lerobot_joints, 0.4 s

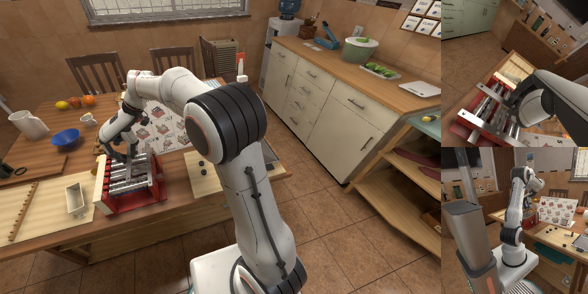R joints -21 22 87 18 75 -107, 566 333 197, -1 -1 -100, -3 100 -1, 11, tips 21 51 176, 33 83 178, 9 83 178, -14 60 80, -31 60 72. Torso joints 417. Base. Head -18 46. Camera 18 133 725, 66 -21 -72, -30 -95 0
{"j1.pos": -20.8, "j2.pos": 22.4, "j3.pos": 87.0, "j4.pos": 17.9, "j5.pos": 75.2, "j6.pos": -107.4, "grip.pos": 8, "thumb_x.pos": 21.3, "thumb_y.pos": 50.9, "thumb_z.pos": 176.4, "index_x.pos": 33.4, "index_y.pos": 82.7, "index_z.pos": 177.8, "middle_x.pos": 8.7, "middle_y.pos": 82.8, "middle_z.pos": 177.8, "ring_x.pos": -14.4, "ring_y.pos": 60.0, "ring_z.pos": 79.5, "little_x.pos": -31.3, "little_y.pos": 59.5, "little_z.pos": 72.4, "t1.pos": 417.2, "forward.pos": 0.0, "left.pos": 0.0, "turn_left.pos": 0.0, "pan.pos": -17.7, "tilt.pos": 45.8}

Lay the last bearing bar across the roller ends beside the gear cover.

{"j1.pos": -28.4, "j2.pos": 29.0, "j3.pos": 78.5, "j4.pos": 19.0, "j5.pos": 71.3, "j6.pos": -99.2, "grip.pos": 0, "thumb_x.pos": 23.3, "thumb_y.pos": 70.7, "thumb_z.pos": 169.9, "index_x.pos": 31.9, "index_y.pos": 73.0, "index_z.pos": 175.2, "middle_x.pos": 8.4, "middle_y.pos": 73.3, "middle_z.pos": 173.8, "ring_x.pos": -14.8, "ring_y.pos": 60.4, "ring_z.pos": 79.1, "little_x.pos": -30.8, "little_y.pos": 59.5, "little_z.pos": 72.4, "t1.pos": 417.2, "forward.pos": 0.0, "left.pos": 0.0, "turn_left.pos": 0.0, "pan.pos": -17.6, "tilt.pos": 45.9}
